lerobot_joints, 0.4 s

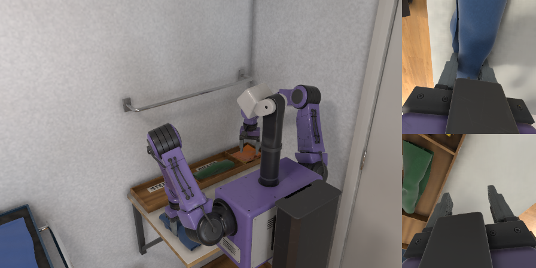R joints 158 17 -1 101 -1 -67 71, 498 -326 152, 0 0 -100, -76 -65 0, 66. L joints 152 7 16 133 -27 -29 51, 361 176 14, 0 0 -100, 1 -100 0, 39. Torso joints 678. Base. Camera -599 695 1001, 74 -50 -45, -57 -82 -3
{"right_j1.pos": 157.9, "right_j2.pos": 17.3, "right_j3.pos": -0.6, "right_j4.pos": 101.1, "right_j5.pos": -0.7, "right_j6.pos": -67.1, "right_j7.pos": 71.3, "right_grip.pos": 70, "left_j1.pos": 152.3, "left_j2.pos": 7.5, "left_j3.pos": 16.2, "left_j4.pos": 133.4, "left_j5.pos": -26.9, "left_j6.pos": -29.5, "left_j7.pos": 51.0, "left_grip.pos": 41, "t1.pos": 677.8, "forward.pos": 0.0, "left.pos": 0.0, "turn_left.pos": 0.0}

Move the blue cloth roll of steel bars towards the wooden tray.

{"right_j1.pos": 158.0, "right_j2.pos": 17.4, "right_j3.pos": -0.7, "right_j4.pos": 101.2, "right_j5.pos": -0.7, "right_j6.pos": -67.0, "right_j7.pos": 71.2, "right_grip.pos": 70, "left_j1.pos": 154.9, "left_j2.pos": 8.3, "left_j3.pos": 17.5, "left_j4.pos": 133.6, "left_j5.pos": -24.3, "left_j6.pos": -32.6, "left_j7.pos": 52.0, "left_grip.pos": 31, "t1.pos": 677.9, "forward.pos": 0.3, "left.pos": 0.0, "turn_left.pos": 0.0}
